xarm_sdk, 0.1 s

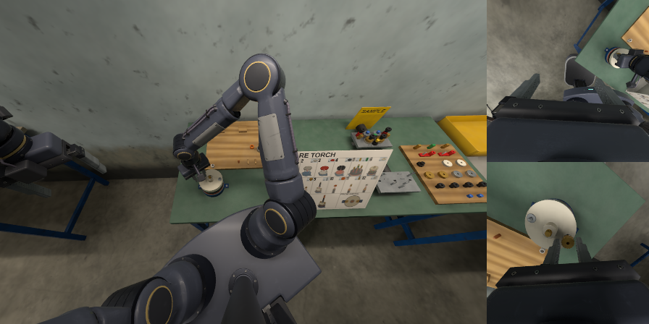R 398 -37 116, 0 0 -100, -10 99 0, 31. L 384 226 409, 0 0 -100, 0 -100 0, 110. Base. Head -32 59. Camera 30 -35 765, 44 -27 -86, -52 -85 0
right.set_servo_cartesian([398.3, -36.9, 116.3, -179.9, 0.2, -174.0])
right.set_gripper_position(237)
left.set_servo_cartesian([384.2, 226.2, 409.0, 180.0, 0.1, 0.0])
left.set_gripper_position(850)
base.move(0.0, 0.0, 0.0)
head.move(-31.6, 58.9)

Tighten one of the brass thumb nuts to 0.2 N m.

right.set_servo_cartesian([398.2, -37.1, 116.7, -179.9, 0.1, -160.0])
right.set_gripper_position(98)
left.set_servo_cartesian([384.2, 226.3, 409.0, 180.0, 0.1, 0.0])
base.move(0.1, -0.1, 0.0)
head.move(-31.5, 58.9)
